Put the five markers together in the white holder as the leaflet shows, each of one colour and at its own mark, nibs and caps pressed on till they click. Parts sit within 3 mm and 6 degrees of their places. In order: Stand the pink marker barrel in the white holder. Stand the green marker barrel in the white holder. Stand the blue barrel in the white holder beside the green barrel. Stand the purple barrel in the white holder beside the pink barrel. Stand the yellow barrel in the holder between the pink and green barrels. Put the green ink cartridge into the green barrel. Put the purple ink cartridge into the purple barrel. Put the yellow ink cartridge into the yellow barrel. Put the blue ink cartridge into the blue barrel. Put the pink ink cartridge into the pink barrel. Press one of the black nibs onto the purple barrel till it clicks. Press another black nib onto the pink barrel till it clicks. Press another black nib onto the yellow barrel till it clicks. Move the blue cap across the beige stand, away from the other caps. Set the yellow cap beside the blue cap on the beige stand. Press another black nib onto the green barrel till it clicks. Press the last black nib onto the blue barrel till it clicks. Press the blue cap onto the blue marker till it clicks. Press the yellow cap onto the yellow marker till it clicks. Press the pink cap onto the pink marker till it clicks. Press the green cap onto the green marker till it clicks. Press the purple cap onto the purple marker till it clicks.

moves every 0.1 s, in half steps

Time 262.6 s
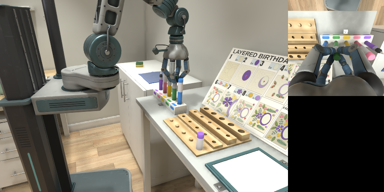C523 R534565459500600500541500591014t500486656i517500656m500519656r485500656e480462431

R499518498t500522486i466500476m500466476r533500476
hold
R497508499
R497500499
R499500498
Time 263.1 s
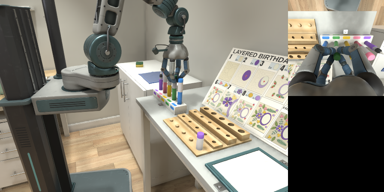C523 R534565459500600500541500591014t500486656i518500656m500519656r485500656e480462431

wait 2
Rt500511494i482500490m500481490r518500490
Rt500501500i501500500m500501500r501500500
Rt500498500i502500500m500502500r498500500
Rt500496500i504500500m500504500r496500500
Rt500496499i504500499m500504499r496500499
